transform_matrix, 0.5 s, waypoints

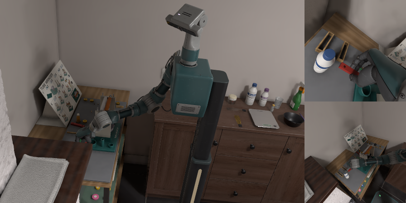R 530 -29 86, 0 -2 -100, 99 -15 0, 12, tips 15 32 124, 24 58 125, 6 59 125, -10 41 57, -22 41 51. Base. Camera 210 1233 1194, -1 -85 -52, -99 -5 10
matrix: 0.150 0.989 -0.005 0.530 0.988 -0.150 -0.020 -0.029 -0.021 -0.002 -1.000 0.086; gripper: 0.012; thumb: 0.015 0.032 0.124; index: 0.024 0.058 0.125; middle: 0.006 0.059 0.125; ring: -0.010 0.041 0.057; little: -0.022 0.041 0.051
base: 0.000 0.000 0.000

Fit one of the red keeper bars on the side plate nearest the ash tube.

matrix: -0.511 0.858 -0.043 0.517 0.859 0.509 -0.055 -0.071 -0.026 -0.065 -0.998 0.206; gripper: 0.000; thumb: 0.016 0.042 0.121; index: 0.023 0.053 0.124; middle: 0.006 0.055 0.123; ring: -0.011 0.042 0.057; little: -0.021 0.041 0.052
